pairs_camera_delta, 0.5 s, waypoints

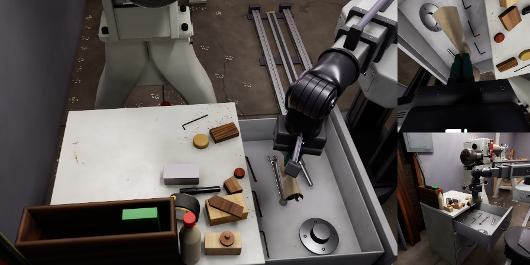R 199 55 803, -3 64 76, -99 -13 7, 3. Base. Camera 1383, 0 -63 -77

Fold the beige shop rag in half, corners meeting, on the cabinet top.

position x=-74 y=-17 z=+2 rotation rx=-4.2 ry=+20.3 rz=-5.6 grip=-3 | base forward=+0 left=-1 turn_left=+0.0
